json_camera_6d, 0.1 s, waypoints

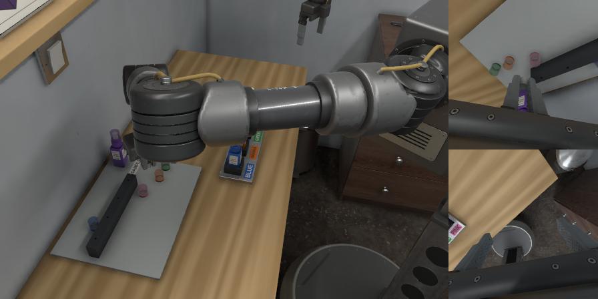R 292 -387 1323, -2 73 68, 68 -49 55, 110. L -190 33 978, -17 55 82, -84 35 -41, 13. Base. Camera 815, 3 -73 -68
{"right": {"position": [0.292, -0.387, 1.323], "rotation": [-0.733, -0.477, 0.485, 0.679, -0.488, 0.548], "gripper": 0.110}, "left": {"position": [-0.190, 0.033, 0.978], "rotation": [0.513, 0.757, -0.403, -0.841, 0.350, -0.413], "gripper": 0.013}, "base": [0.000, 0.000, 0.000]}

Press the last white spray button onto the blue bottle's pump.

{"right": {"position": [0.293, -0.387, 1.323], "rotation": [-0.733, -0.477, 0.484, 0.679, -0.488, 0.548], "gripper": 0.110}, "left": {"position": [-0.100, -0.006, 0.991], "rotation": [0.160, 0.843, -0.514, -0.984, 0.098, -0.145], "gripper": 0.006}, "base": [0.000, 0.000, 0.000]}
